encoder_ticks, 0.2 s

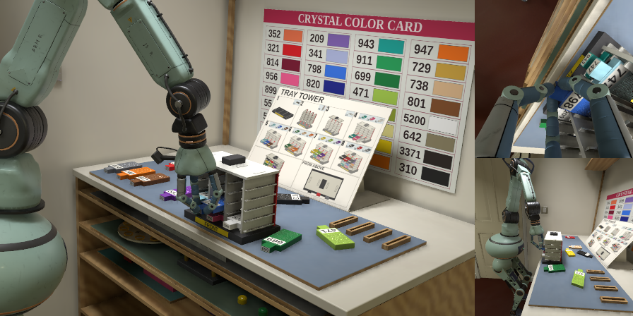R joints 44 11 128 23 31 -64, 289 -255 73, 15 0 -99, 99 1 15, 13, tips 0 -8 143, 17 7 146, -17 7 146. Torso joints 272. Base. Camera -471 -1240 527, 64 73 -26, 76 -65 5
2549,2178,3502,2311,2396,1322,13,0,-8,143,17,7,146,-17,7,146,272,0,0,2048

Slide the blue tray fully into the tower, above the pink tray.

2545,2181,3496,2310,2397,1328,0,0,-7,143,13,6,145,-14,6,145,272,0,0,2048
